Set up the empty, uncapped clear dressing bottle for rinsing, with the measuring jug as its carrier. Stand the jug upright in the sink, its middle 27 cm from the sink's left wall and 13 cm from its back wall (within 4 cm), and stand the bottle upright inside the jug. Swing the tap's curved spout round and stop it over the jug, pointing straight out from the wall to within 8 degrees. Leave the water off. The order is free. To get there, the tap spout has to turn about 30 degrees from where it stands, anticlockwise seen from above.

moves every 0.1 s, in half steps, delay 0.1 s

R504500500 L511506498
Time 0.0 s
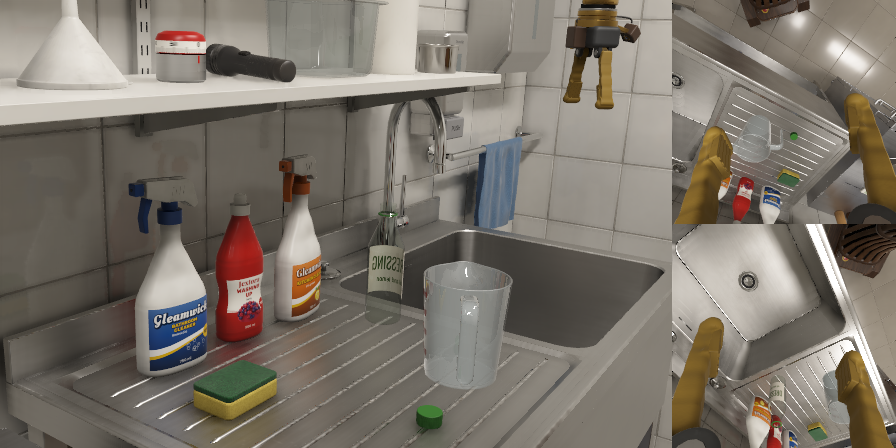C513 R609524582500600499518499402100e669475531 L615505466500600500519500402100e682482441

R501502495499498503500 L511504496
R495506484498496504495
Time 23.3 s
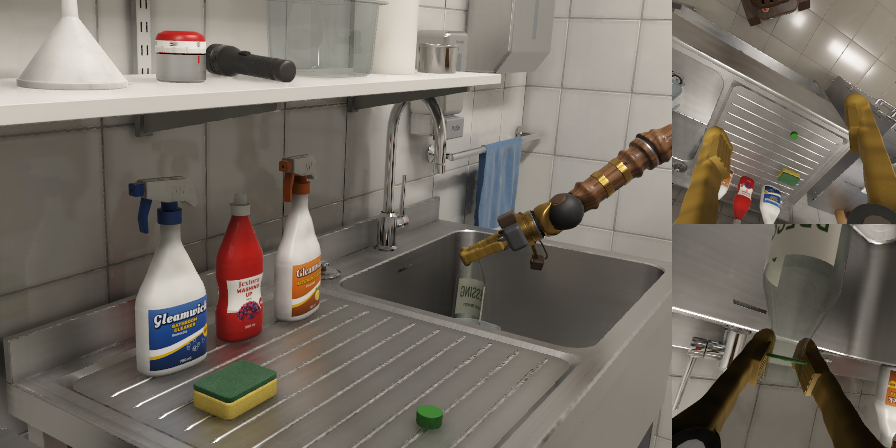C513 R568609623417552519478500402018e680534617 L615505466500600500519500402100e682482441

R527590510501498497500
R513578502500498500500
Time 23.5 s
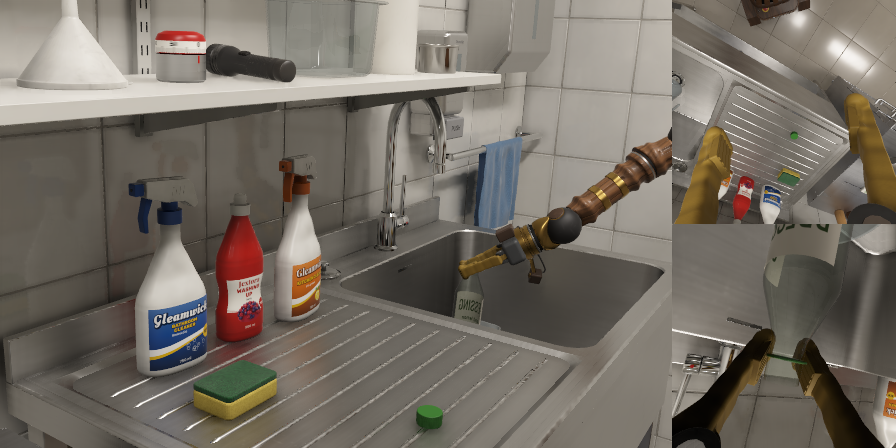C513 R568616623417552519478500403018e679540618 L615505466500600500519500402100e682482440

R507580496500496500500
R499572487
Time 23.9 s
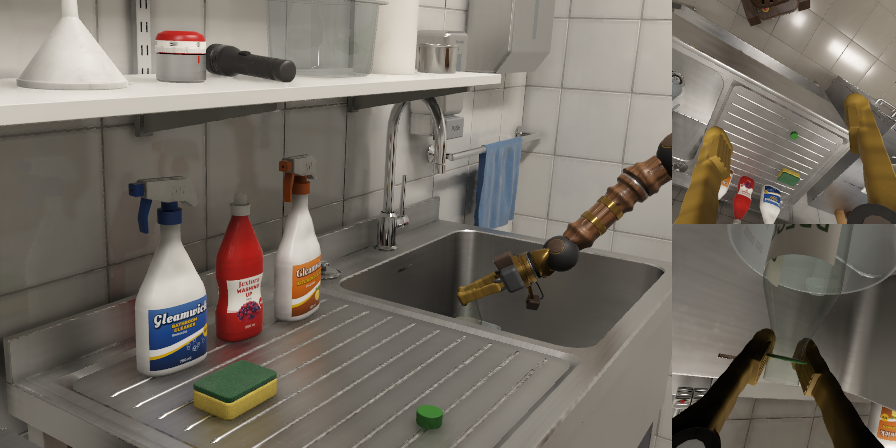C513 R569630623416551518479500402018e674548616 L615505466500600500519500402100e682482440

R508534498
R506518499
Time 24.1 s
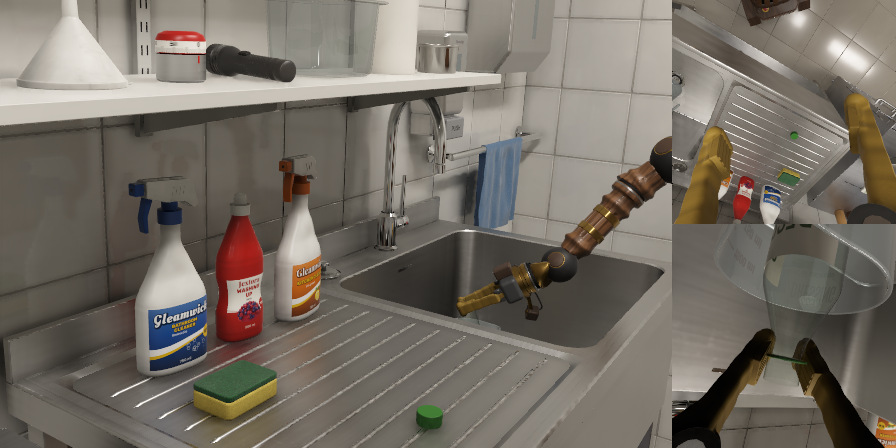C513 R569635623416552518479500402018e670550614 L615505466500600500519500402100e682482440

hold
hold
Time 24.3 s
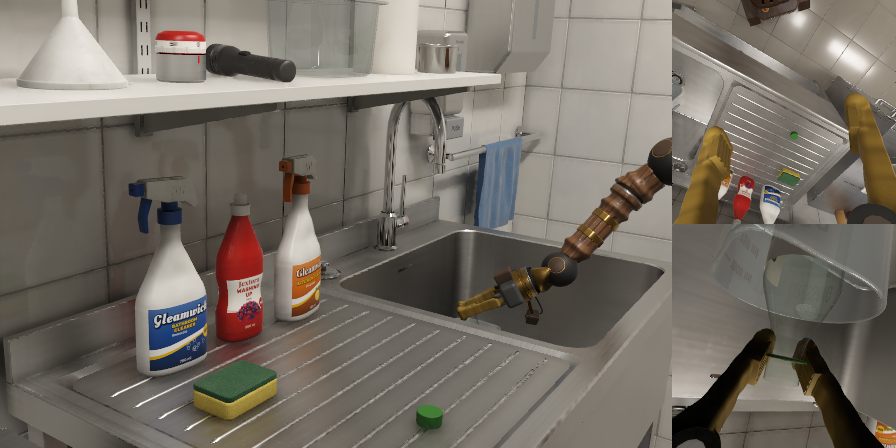C513 R569636622416552518479500402018e669551614 L615505466500600500519500402100e682482440

hold
hold
hold
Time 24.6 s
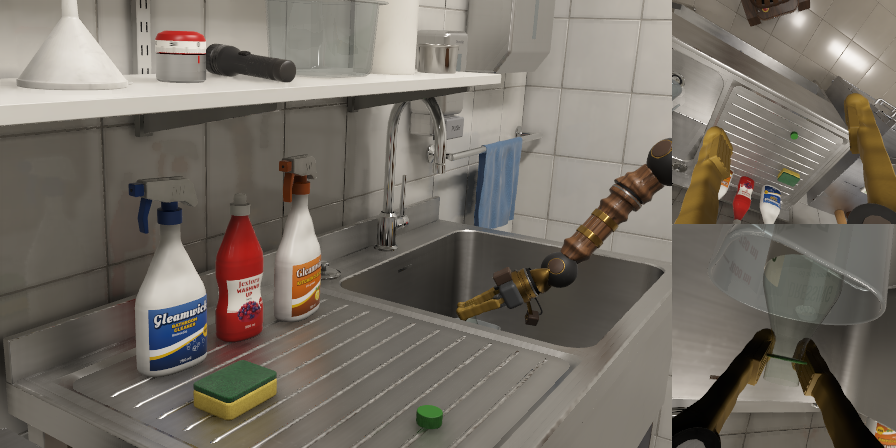C513 R569637623416552518479500402018e669551613 L615505466500600500519500402100e682482440

hold
R504494502
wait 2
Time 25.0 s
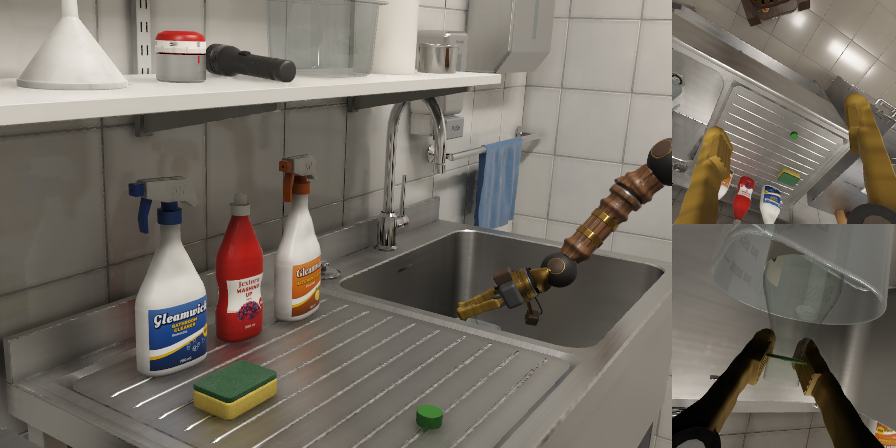C513 R569636623416552518479500402018e669551613 L615505466500600500519500402100e682482440

hold
R505496501500500500538
hold
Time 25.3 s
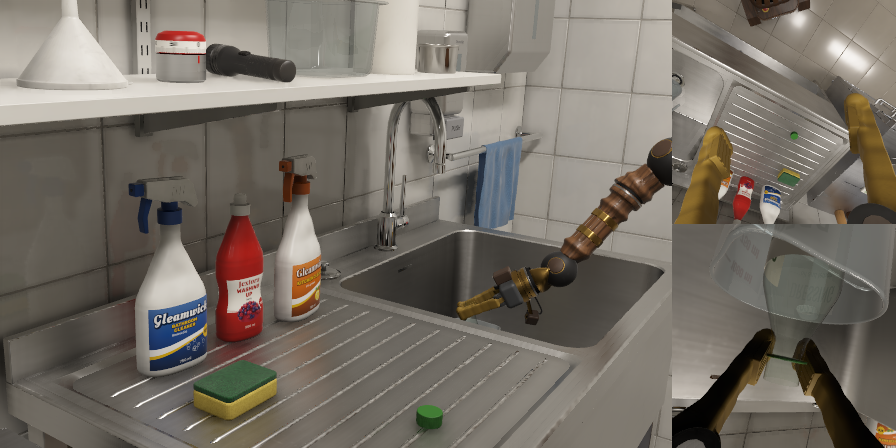C513 R569636623416552518479500402018e669551613 L615505466500600500519500402100e682482440

hold
hold
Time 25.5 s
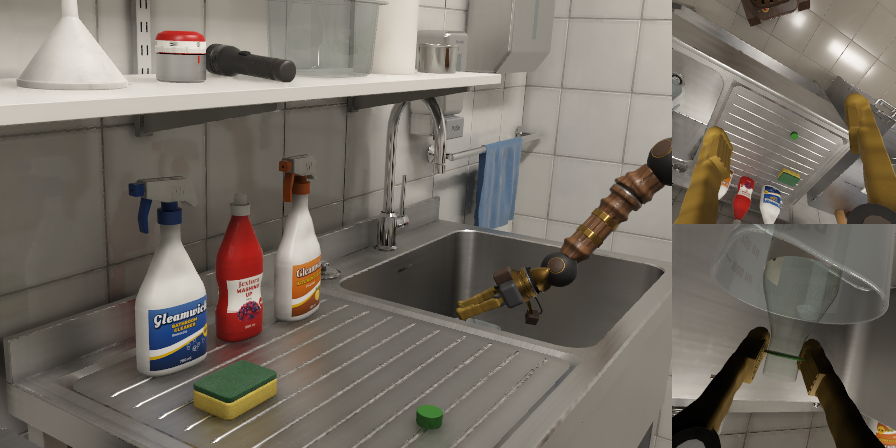C513 R569636623416552518479500402037e669551614 L615505466500600500519500402100e682482440

hold
hold
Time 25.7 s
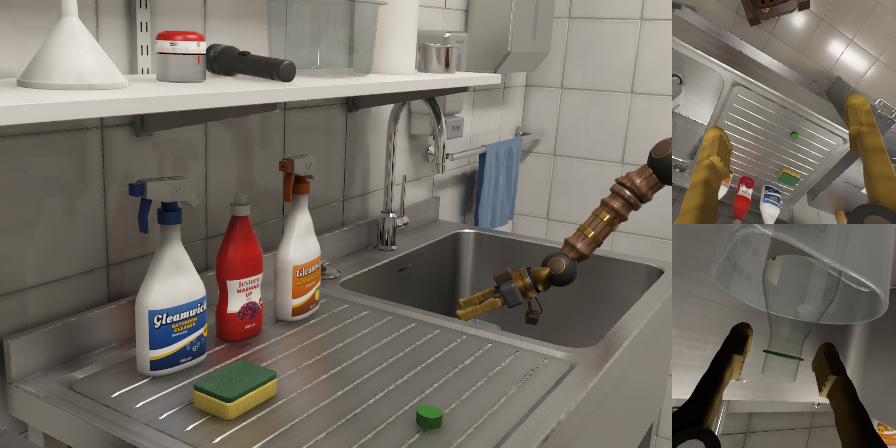C513 R569636623416552518479500402056e669551614 L615505466500600500519500402100e682482440

R507494500
R515488498
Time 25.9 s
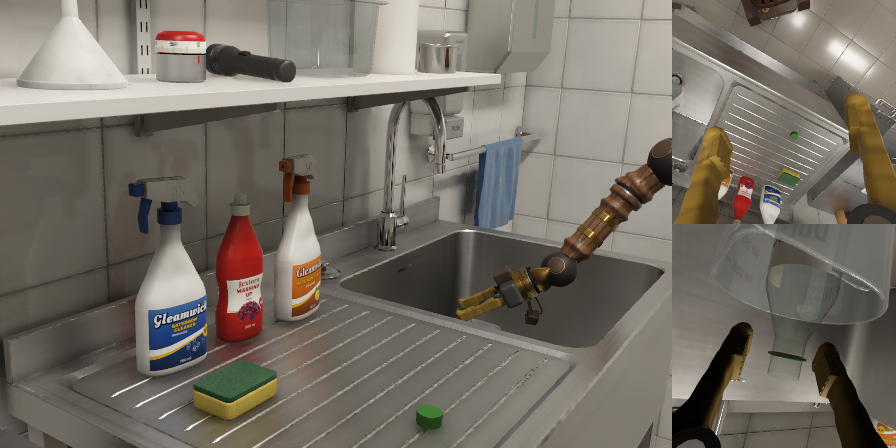C513 R569636623416552518479500402056e669551614 L615505466500600500519500402100e682482440

R530476496
R551456491
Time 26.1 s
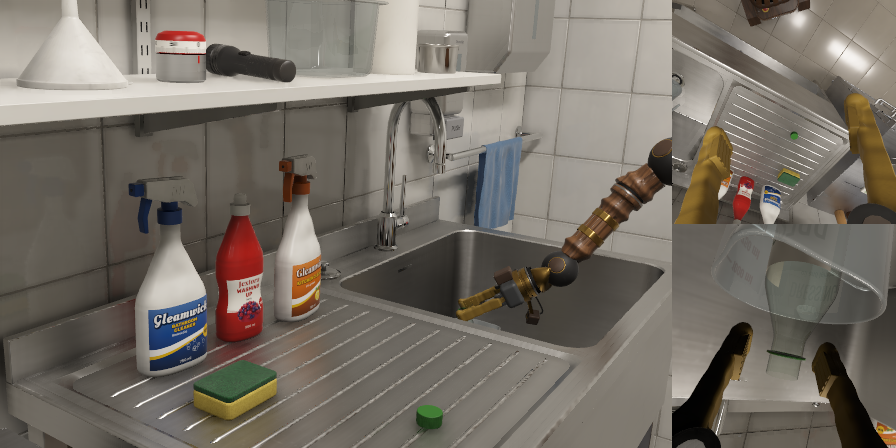C513 R569636623416552518479500402056e670551614 L615505466500600500519500402100e682482440

R565434488501502502500
R556412477501504502500
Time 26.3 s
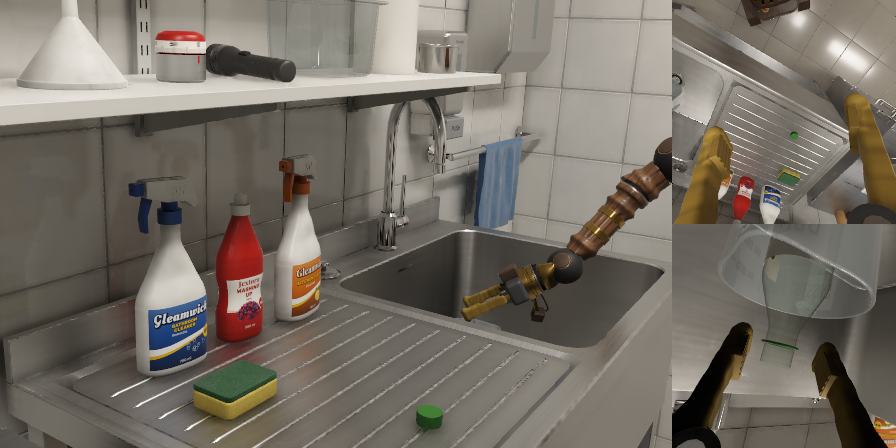C513 R573634622416552518479500402056e675550616 L615505466500600500519500402100e682482440

R538398466499504503503e580528522
R516384460499504503500e545514509
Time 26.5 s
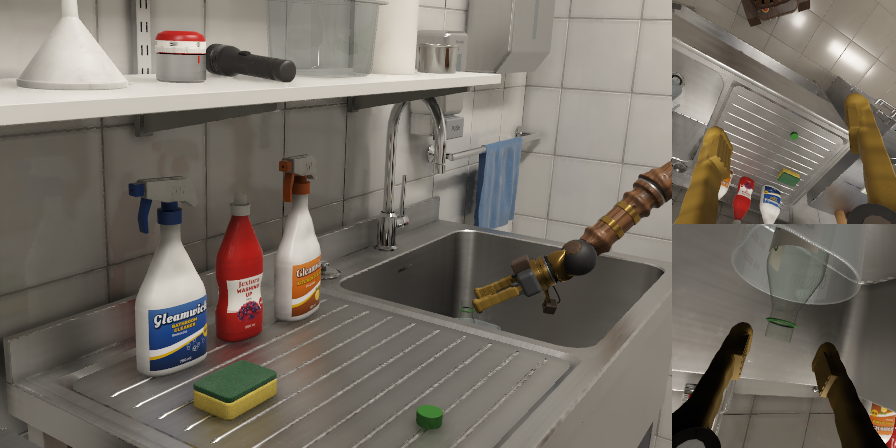C513 R578627620416551519478500402056e686552620 L615505466500600500519500402100e682482440

R500378461502504503505e505492501
R487372459503506505500
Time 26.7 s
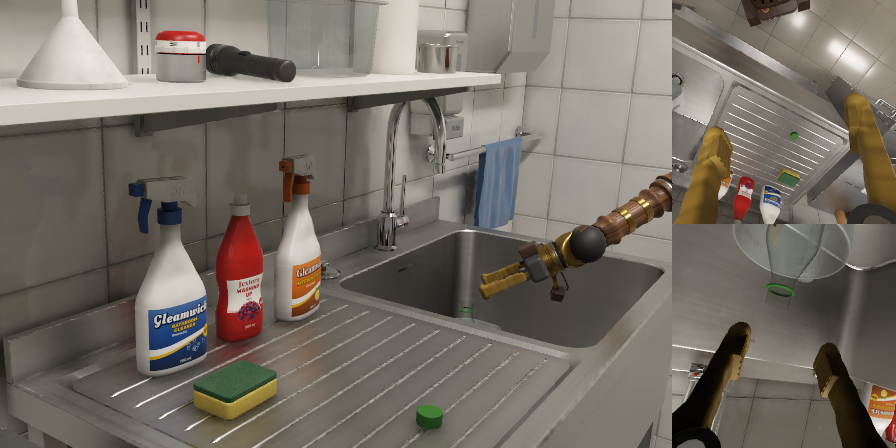C513 R579618617416551520476499403059e695556621 L615505466500600500519500402100e682482440

R484372461503508505500
R484372461501508506500
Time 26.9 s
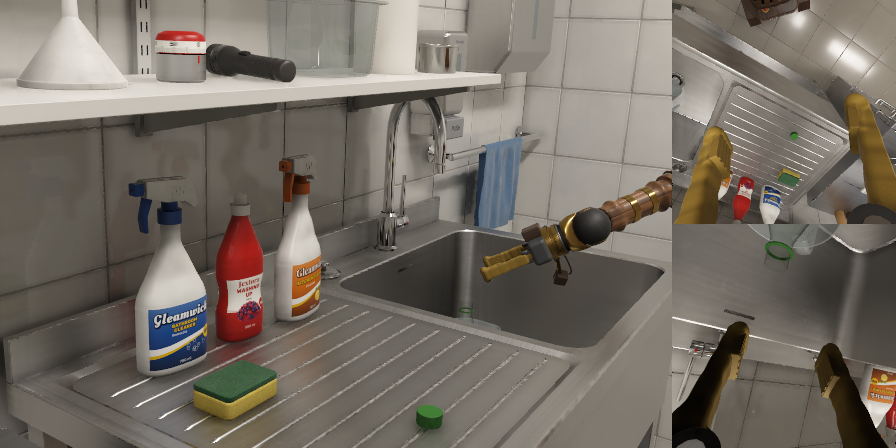C513 R578607613416549522475500403062e697557621 L615505466500600500519500402100e682482440

R484372461500508504503
R481372460500508504500
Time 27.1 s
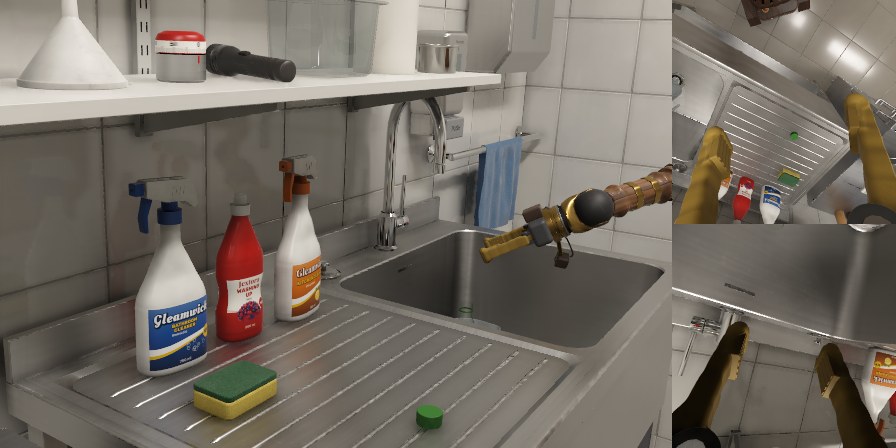C513 R576596610416548525472500404062e697556621 L615505466500600500519500402100e682482440

R480372463503508505500
R479372468503506505500
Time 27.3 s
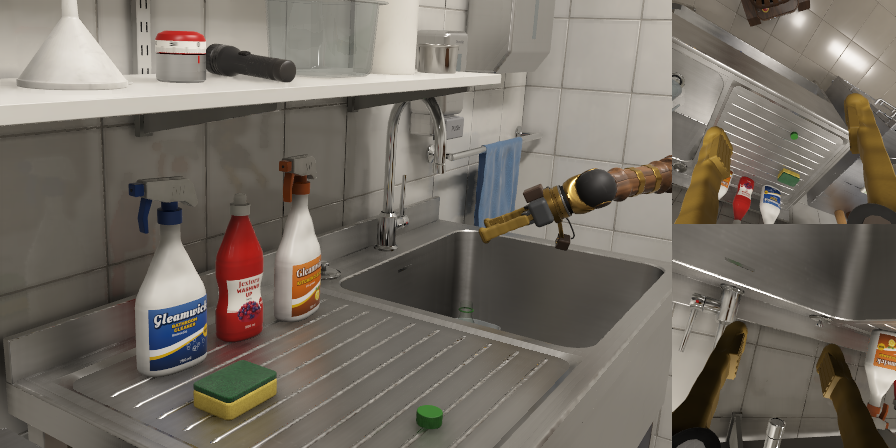C513 R575585606416547527470500405065e695555621 L615505466500600500519500402100e682482440

R474372476502506503500
R471380487499504503500
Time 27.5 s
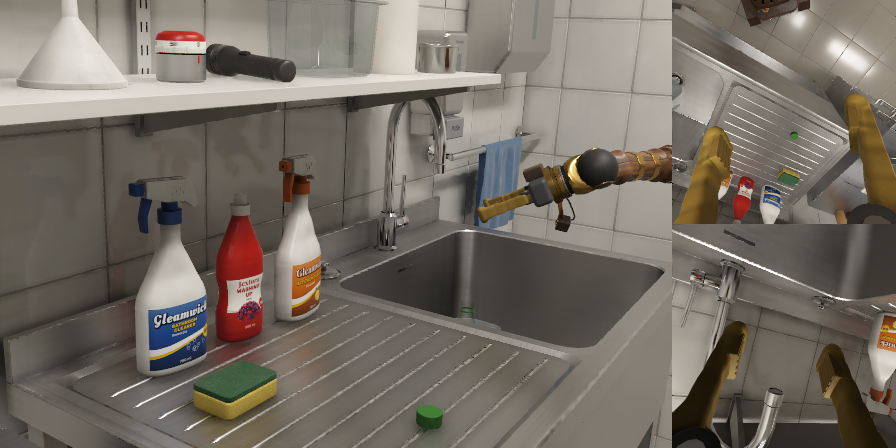C513 R573575603416545529468500405065e691552621 L615505466500600500519500402100e682482440

R469394495499504503500
R475420501
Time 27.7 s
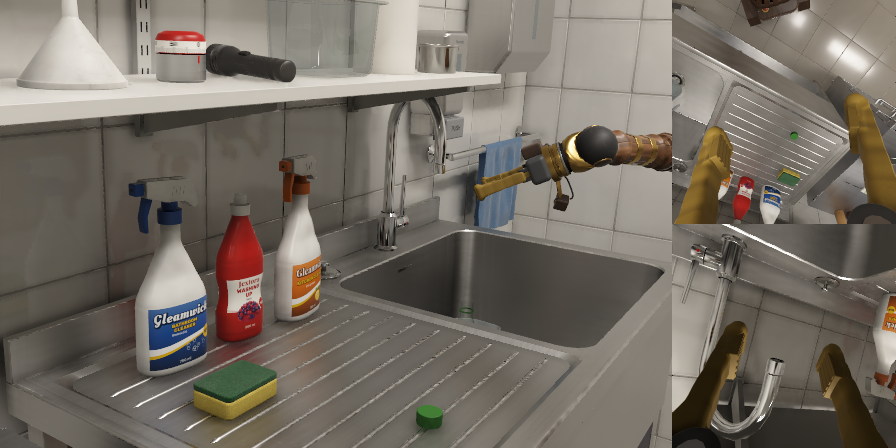C513 R570564602416545530466500406065e687548620 L615505466500600500519500402100e682482440

R482446506
R491472505
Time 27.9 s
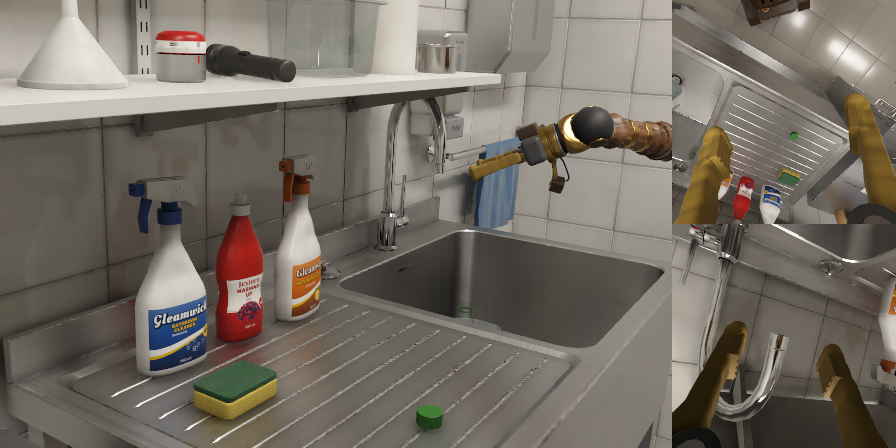C513 R567558601416544531466500406065e683545619 L615505466500600500519500402100e682482440

R499486503
hold
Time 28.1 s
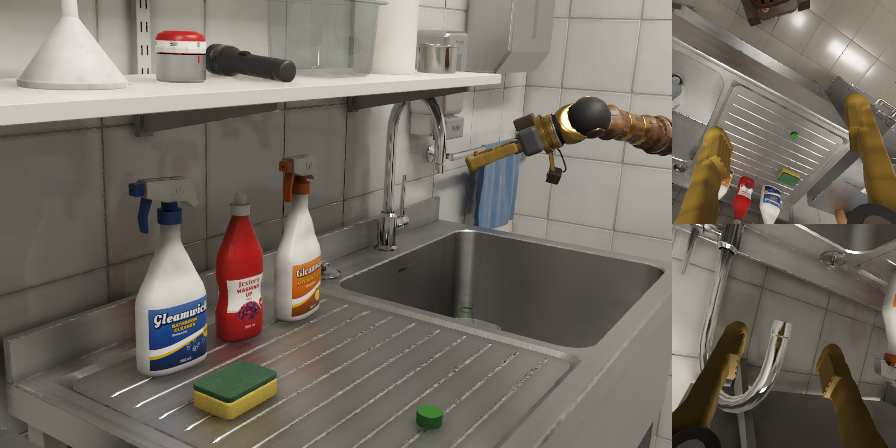C513 R566553602416544531466500406065e682544619 L615505466500600500519500402100e682482440

hold
hold
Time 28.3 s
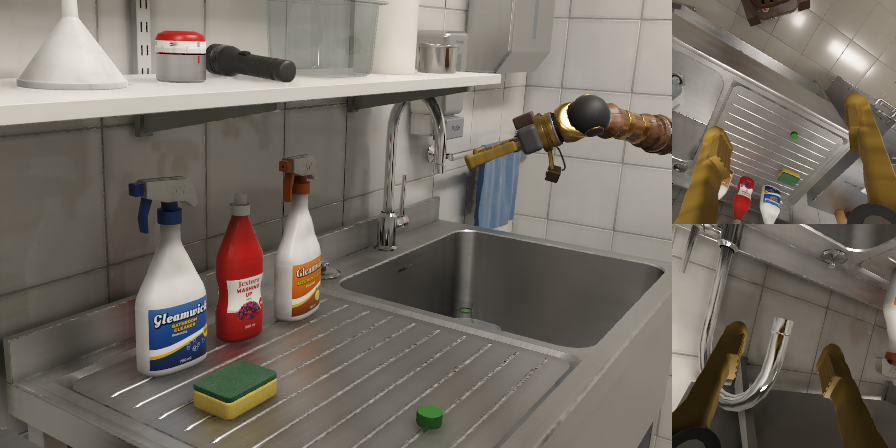C513 R565553602416544531466500406065e682543619 L615505466500600500519500402100e682482440

hold
hold
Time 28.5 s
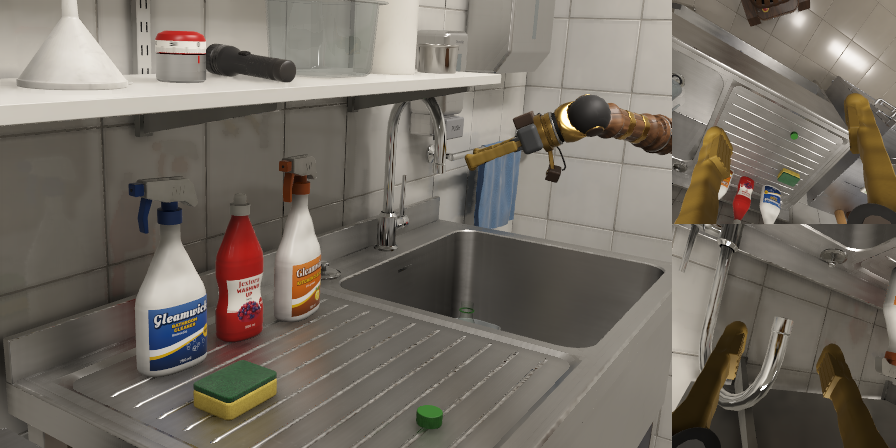C513 R565552602416544531466500406065e682543619 L615505466500600500519500402100e682482440

R504502502
hold
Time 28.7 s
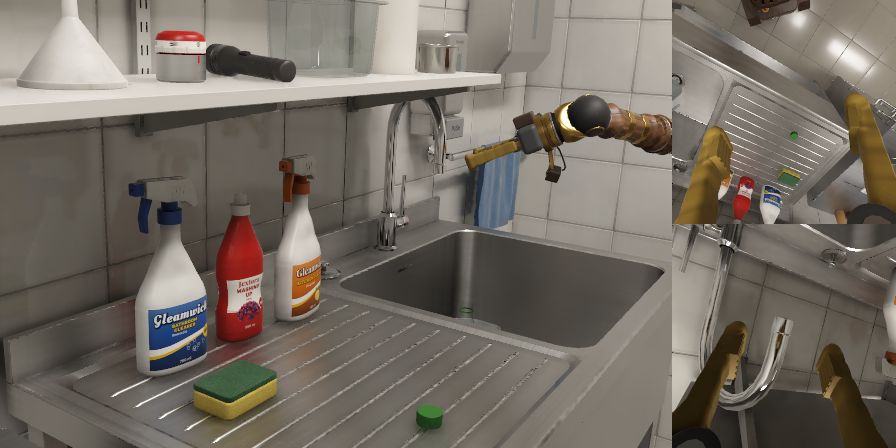C513 R565553602416544531466500406065e682543619 L615505466500600500519500402100e682482440

R505502501
hold
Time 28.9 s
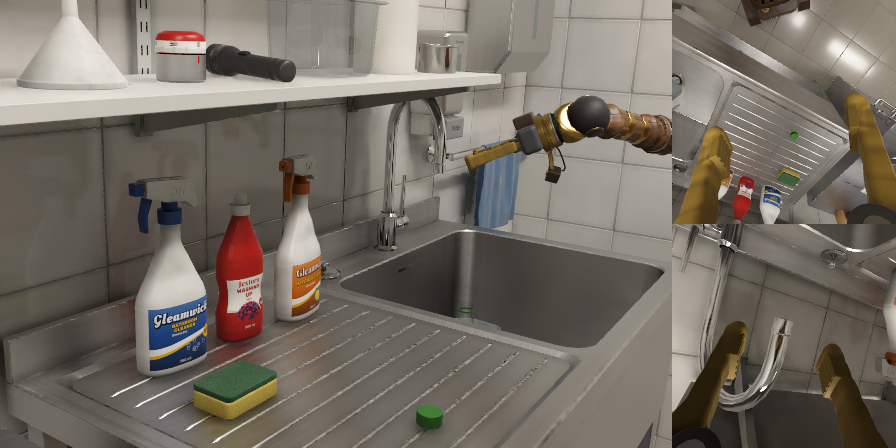C513 R565553602416544531466500406065e682544619 L615505466500600500519500402100e682482440

hold
hold
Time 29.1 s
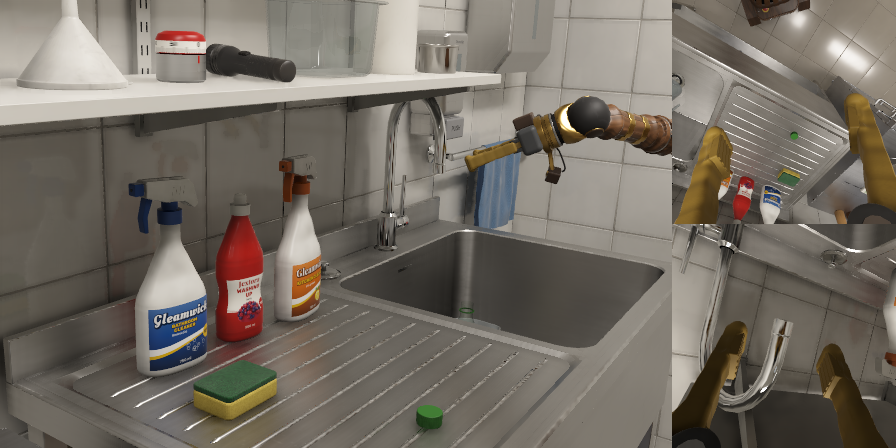C513 R565553602416544531466500406065e682544619 L615505466500600500519500402100e682482440

R493498504
R482496508500500500493
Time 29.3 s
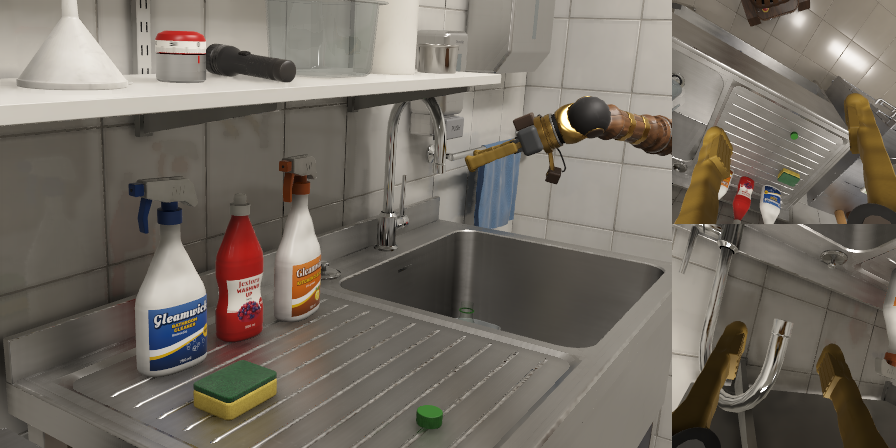C513 R566553602416544531466500406065e682544619 L615505466500600500519500402100e682482440

R465496516
R452496521500500500490
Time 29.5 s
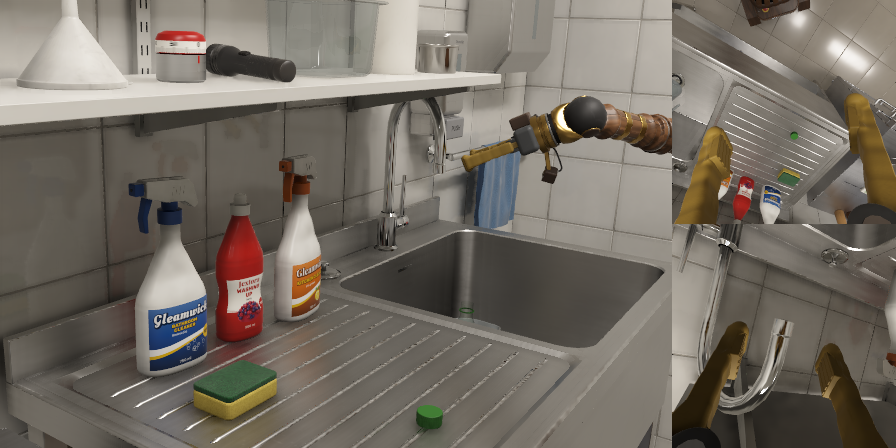C513 R563553603416544531466500406058e681543619 L615505466500600500519500402100e682482440

R444496523
R444496523
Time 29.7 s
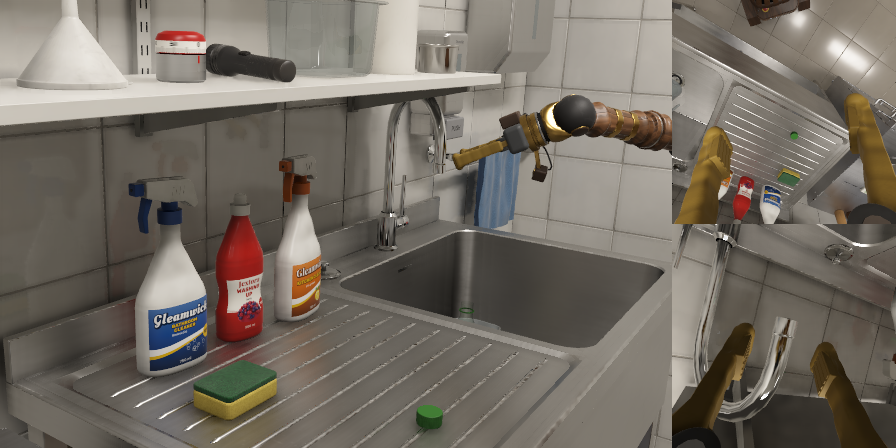C513 R560553604416544531465500406053e679541618 L615505466500600500519500402100e682482440

R454496520
R467496515
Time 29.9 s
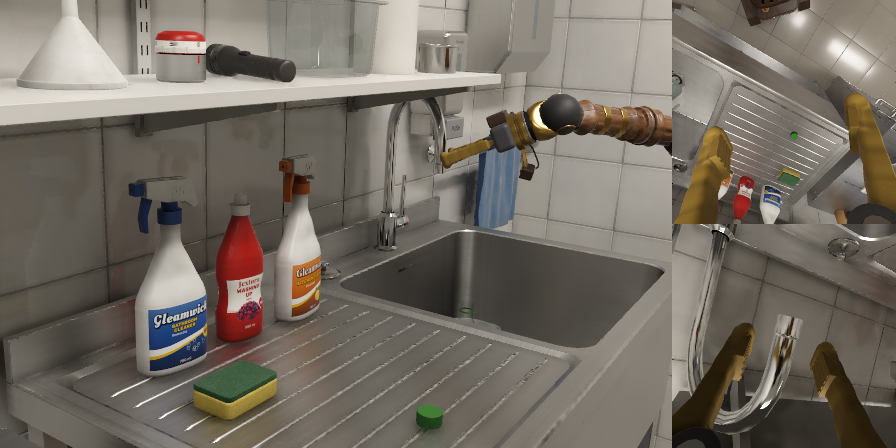C513 R553553607416544531466500406052e675538616 L615505466500600500519500402100e682482440

R482496508
R496498505501500502497
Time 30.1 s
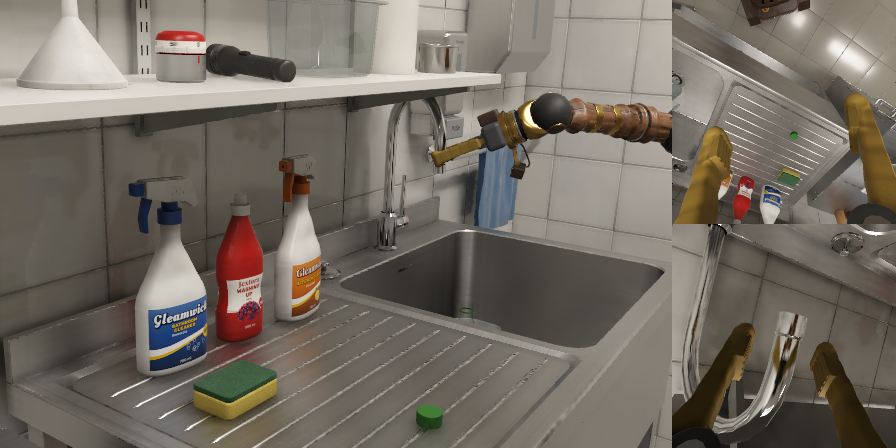C513 R550553608416544531465500406052e673536615 L615505466500600500519500402100e682482440

hold
R505500501500500500460
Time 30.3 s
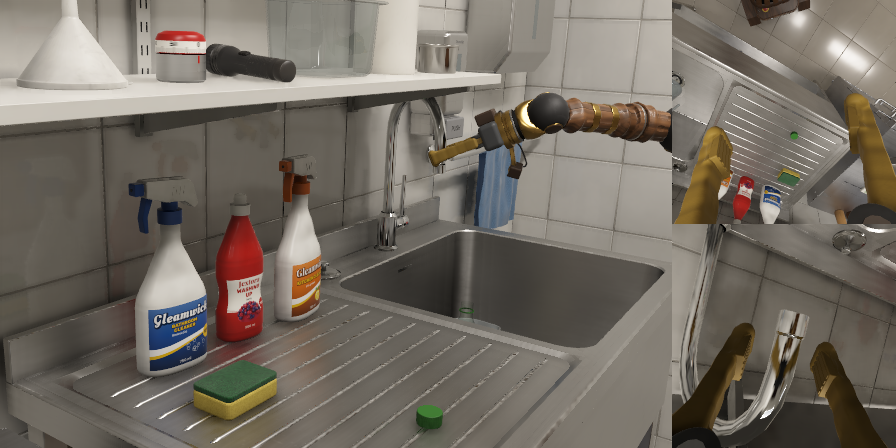C513 R549553608416544531466500406052e672535614 L615505466500600500519500402100e682482440

hold
hold
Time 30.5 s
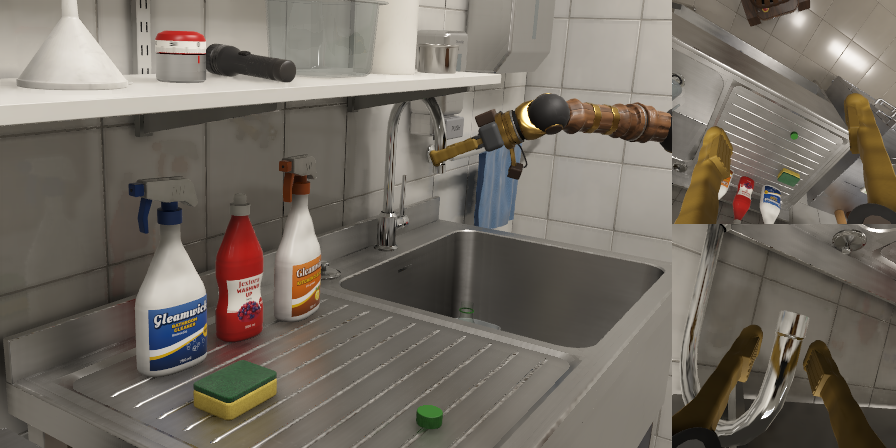C513 R549553608416544531466500406031e672536614 L615505466500600500519500402100e682482440

hold
R506498503
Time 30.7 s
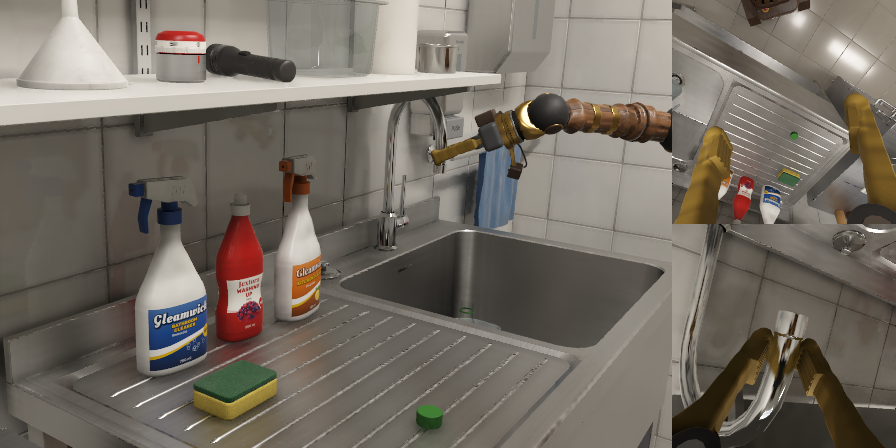C513 R549553608416544531466500406022e672536614 L615505466500600500519500402100e682482440

R513498506500498500500
R523498512500494500500
R540498521500488500500
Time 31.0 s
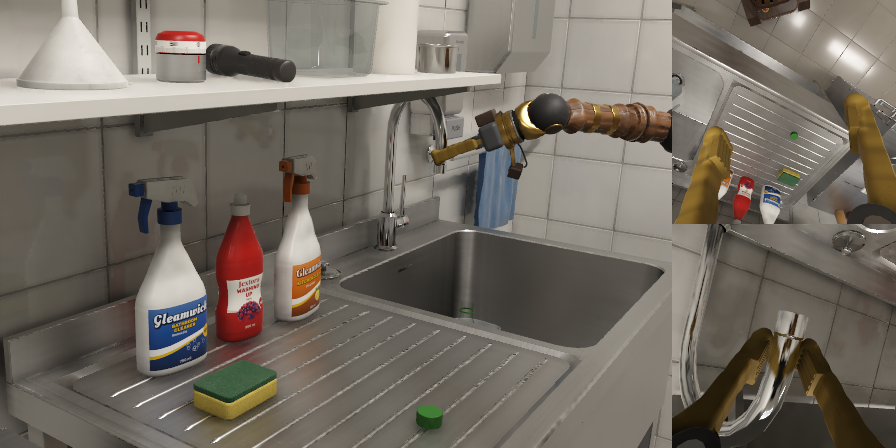C513 R549553608415544530466500406022e672536614 L615505466500600500519500402100e682482440

R553498531500484500500
R558498540500482500500
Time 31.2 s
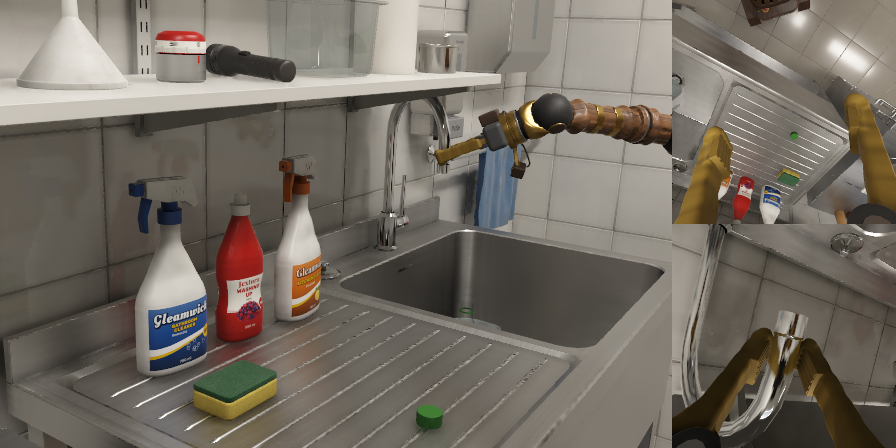C513 R552553609414544527470500405022e675538616 L615505466500600500519500402100e682482440

R557498545500482500500
R554498549500482500500
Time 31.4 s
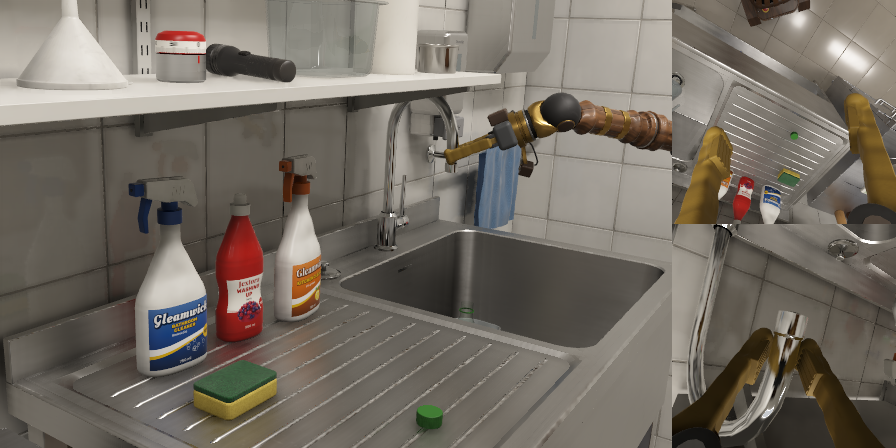C513 R555553611413544523474500403022e681543618 L615505466500600500519500402100e682482440

R551498551500482500500
R541498546500486500500
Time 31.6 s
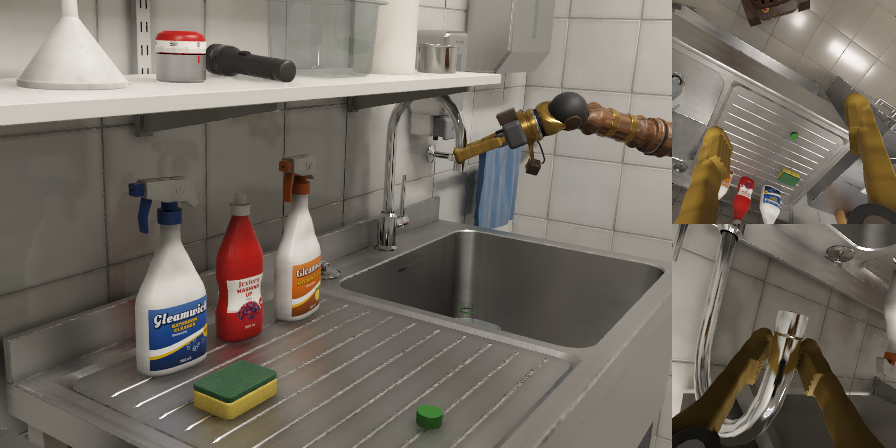C513 R561553616412544516482500402022e686547620 L615505466500600500519500402100e682482440

R528498537500490500500
R516498523
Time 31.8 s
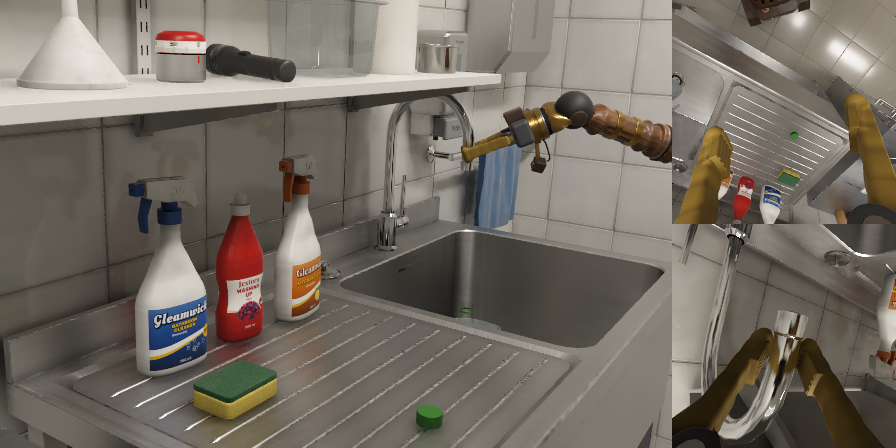C513 R565553620411544511488500401022e690551621 L615505466500600500519500402100e682482440

hold
hold
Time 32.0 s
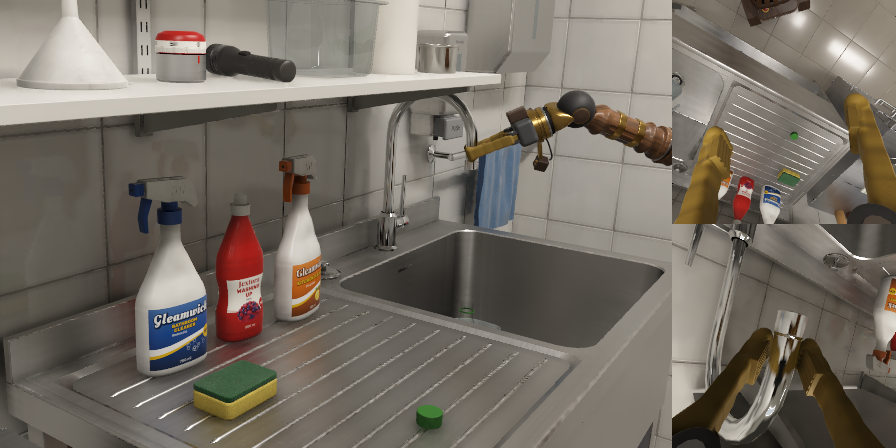C513 R566553622411544509490500400022e691552621 L615505466500600500519500402100e682482440

hold
R502498503
